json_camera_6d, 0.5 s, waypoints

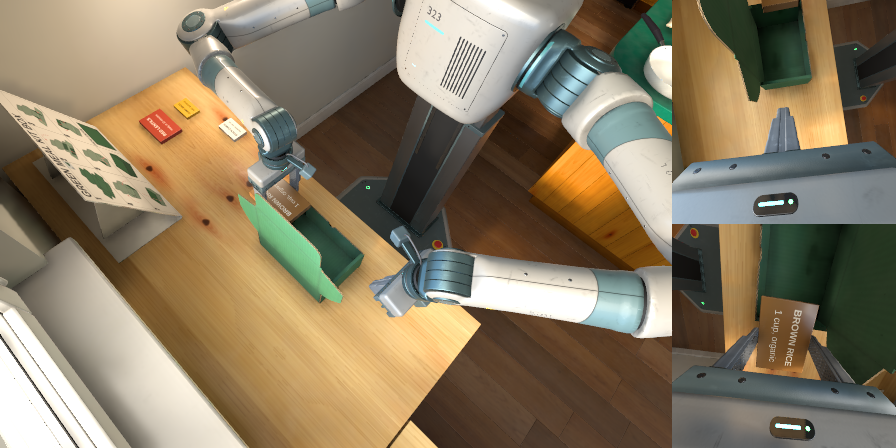R -142 -65 1000, -9 46 89, -69 61 -38, 90. L 86 131 826, -32 21 92, 70 -60 38, 0. Base. Camera 983, 9 -46 -88
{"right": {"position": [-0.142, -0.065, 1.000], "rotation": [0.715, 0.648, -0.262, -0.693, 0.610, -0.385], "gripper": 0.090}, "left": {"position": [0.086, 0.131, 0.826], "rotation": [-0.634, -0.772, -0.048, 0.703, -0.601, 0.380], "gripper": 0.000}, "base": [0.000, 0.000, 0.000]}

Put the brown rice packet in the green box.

{"right": {"position": [-0.058, 0.035, 0.992], "rotation": [0.710, 0.651, -0.267, -0.698, 0.604, -0.384], "gripper": 0.084}, "left": {"position": [0.086, 0.132, 0.826], "rotation": [-0.634, -0.772, -0.048, 0.703, -0.601, 0.381], "gripper": 0.000}, "base": [0.000, 0.000, 0.000]}
